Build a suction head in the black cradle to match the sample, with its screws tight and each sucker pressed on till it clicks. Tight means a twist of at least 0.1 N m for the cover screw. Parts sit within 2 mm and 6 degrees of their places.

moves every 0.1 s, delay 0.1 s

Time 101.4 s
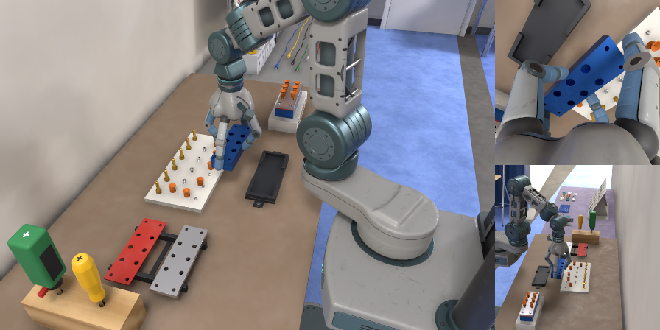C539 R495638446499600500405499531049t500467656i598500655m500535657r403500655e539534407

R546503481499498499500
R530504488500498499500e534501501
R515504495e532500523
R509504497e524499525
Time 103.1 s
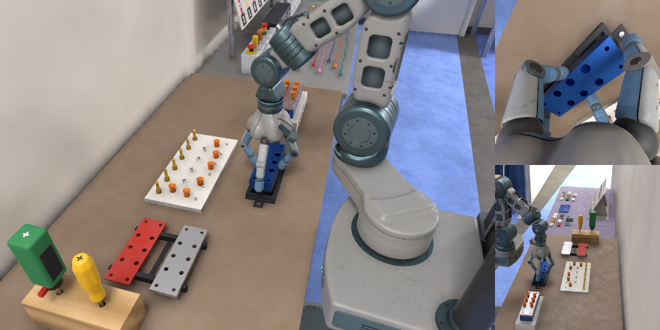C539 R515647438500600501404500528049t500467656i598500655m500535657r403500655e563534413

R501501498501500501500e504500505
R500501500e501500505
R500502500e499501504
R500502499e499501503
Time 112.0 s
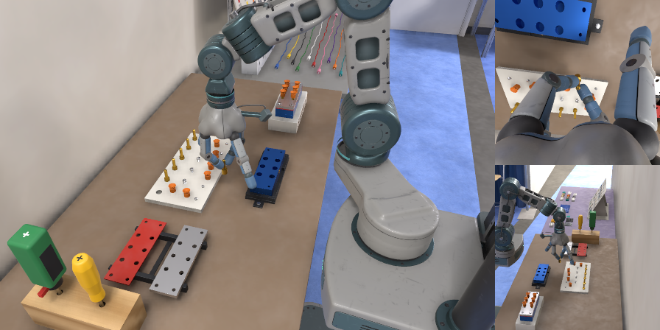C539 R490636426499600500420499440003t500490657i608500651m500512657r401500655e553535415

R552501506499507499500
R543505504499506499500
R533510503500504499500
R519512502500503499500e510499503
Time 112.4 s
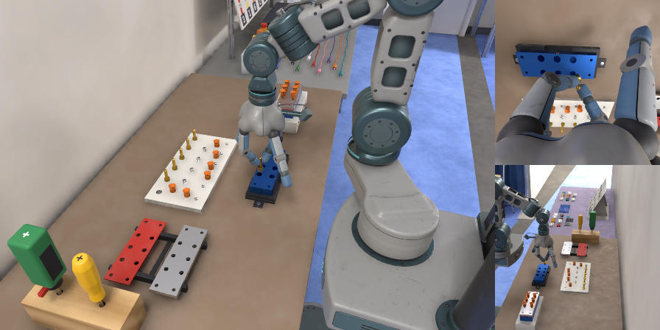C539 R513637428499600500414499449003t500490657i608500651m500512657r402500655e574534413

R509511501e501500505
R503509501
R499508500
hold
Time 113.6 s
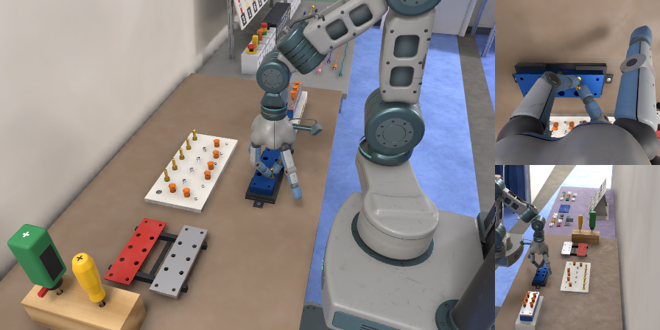C539 R517645428500600500413500451003t500490657i608500651m500512657r402500655e571534415

Rt500503499m500496498
Rt500499500m500501500r499500500
Rt500497500m500503500r499500500
Rt500495500m500505500
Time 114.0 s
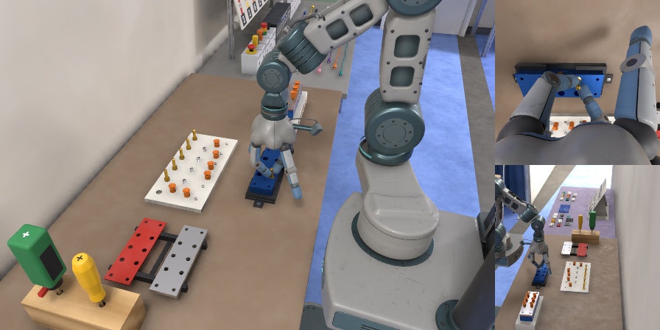C539 R517645428500600500413500451005t500489658i608500651m500513658r402500656e571534415

Rt500489499i508500495m500509499r488500493
Rt500491500i511500492m500507500r482500489
Rt500495500i508500494m500504500r480500487
R500498500i506500495r486500490
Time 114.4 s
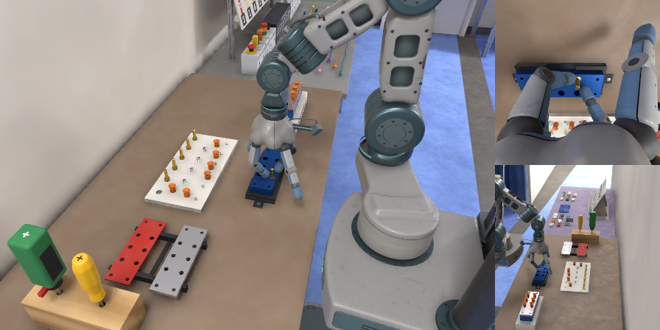C539 R517646428500600500413500451023t500479657i615500646m500521657r389500649e571534415

R498486500i506500495r491500492
R494475500i506500494r494500495
R478476501
R460484503
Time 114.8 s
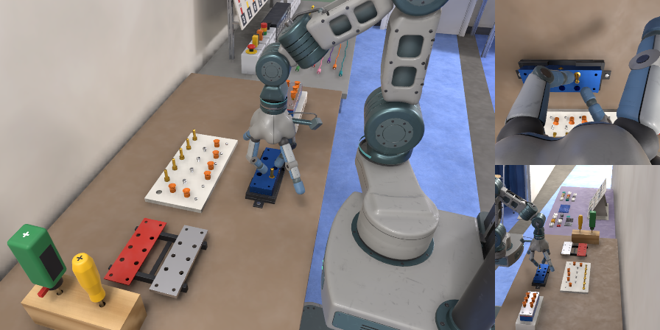C539 R516640428500600500413500451023t500479657i621500641m500521657r378500640e574534415

R449494504r499500499
R447499503i501500499
R448502503e454510508
R448503503
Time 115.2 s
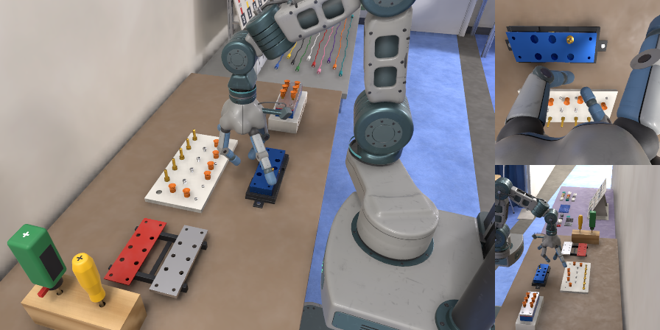C539 R497636430500600500413500451023t500479657i624500639m500521657r376500638e558535417

R448503503
R447503503
R447503503
R449504503
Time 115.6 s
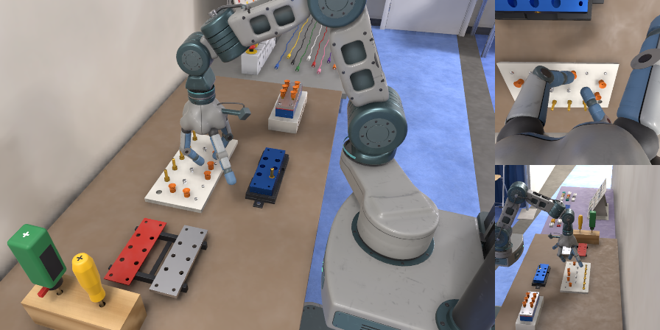C539 R475637431501600499413501450023t500479657i624500638m500521657r376500638e538541419

R451507503
R455512502
R468516502
R480518502
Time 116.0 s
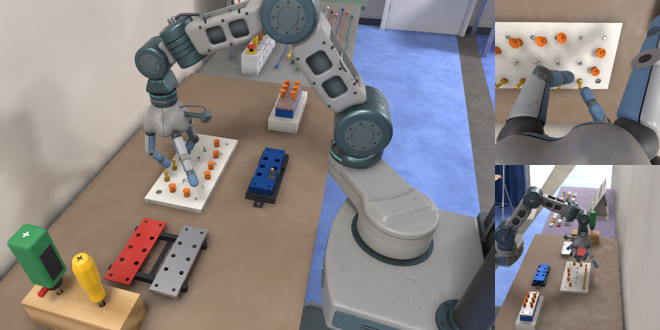C539 R453641432501600499413501450023t500479657i624500638m500521657r376500638e516550420

R491515501
R497512500
R500511500
R501510500
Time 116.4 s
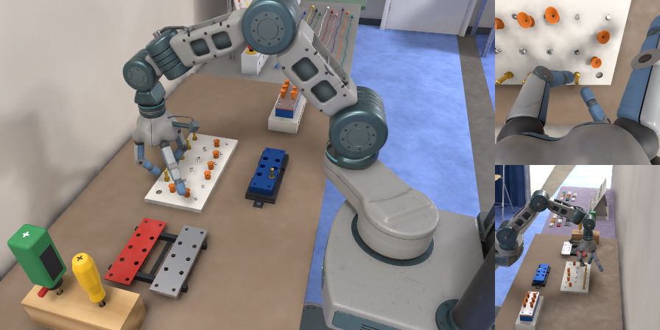C539 R449647432500600500413500451023t500479657i624500638m500521657r376500638e513552420

R501507500
hold
R500500500
hold
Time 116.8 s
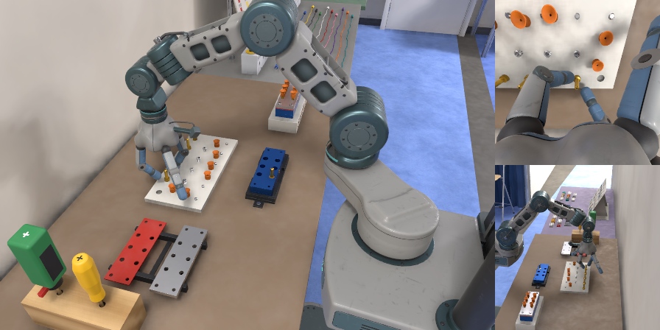C539 R449649432500600500413500451023t500479657i624500638m500521657r376500638e513553420

hold
Rt500505500m500495500
hold
Rt500505500m500495500
Rt500505500m500495500
Rt500505500m500495500
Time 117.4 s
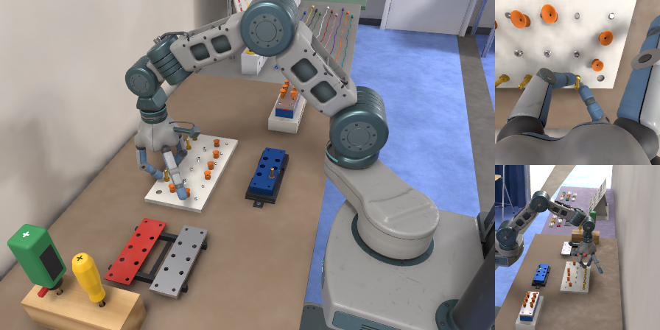C539 R449649432500600500413500451012t500485658i624500638m500516657r376500638e513553420

Rt500505500m500495500
Rt500505500m500495500
Rt500501499m500498499
Rt500504497i499500501m500493496r501500501
Rt500508495i495500504m500487492r505500504
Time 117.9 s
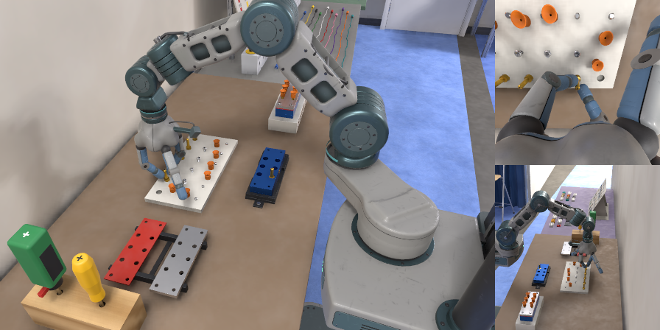C539 R449649432500600500413500451005t500488658i624500638m500513658r376500638e513553420

Rt500510494i493500506m500485491r507500506
Ri493500506r507500506
R500494500i493500505r507500505
R500484500i493500505r507500505
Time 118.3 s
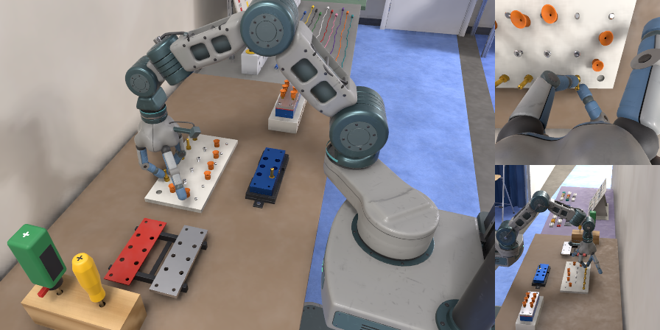C539 R449649432500600500413500451003t500490656i617500644m500511657r383500644e513552420

R508477501i493500505r507500505
R521474501t500509496i493500505r507500505
R536478502i493500505m500486492r507500505
R546486503i493500504r507500504
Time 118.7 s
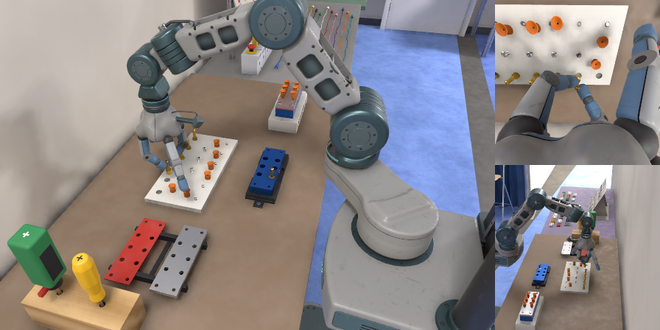C539 R455640433500600500413500451003t500490657i609500650m500511657r391500650e522546419

R552493503e547485502
R554496503
R555497503t500509495i496500502r504500502
R554497503i495500503r505500503
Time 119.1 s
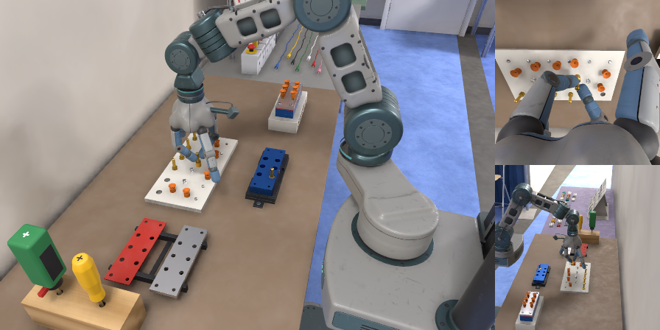C539 R476637434499600500413499451003t500490657i603500653m500511657r397500653e543540420

R553497503
R554497503
R554498502
R553500502
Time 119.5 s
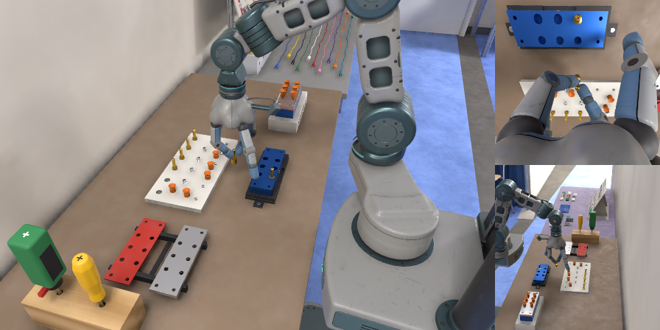C539 R496636435499600500413499451003t500490657i599500656m500511657r401500656e558536418

R547503503
R537508503
R525511501i501500499r499500499
R512511500
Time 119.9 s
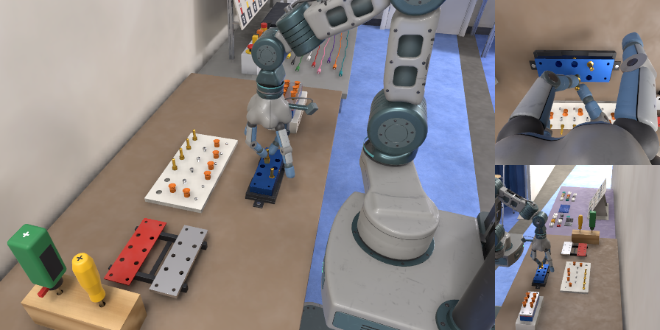C539 R516637436499600500413499450003t500490657i599500656m500511657r401500656e574534416

R504510500
R501509501i498500500r502500500
R500506501500501500500
hold
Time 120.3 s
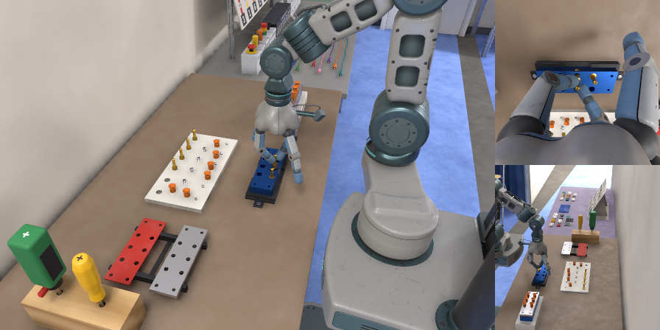C539 R519642437500600500413500450003t500490657i599500655m500511657r401500655e574534416

hold
hold
R500506500
R500511500
